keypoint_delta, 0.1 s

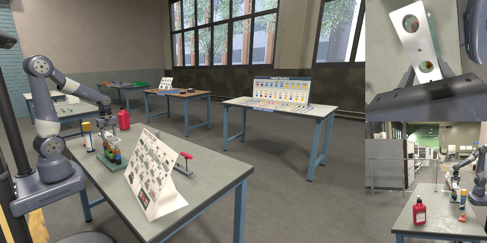R -460 410 1106, 0 100 0, -74 0 -67, 58. Base. Camera 580, -1 29 96, 100 4 0

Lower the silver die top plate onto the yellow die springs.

R499502500494501495507501507 B500500500
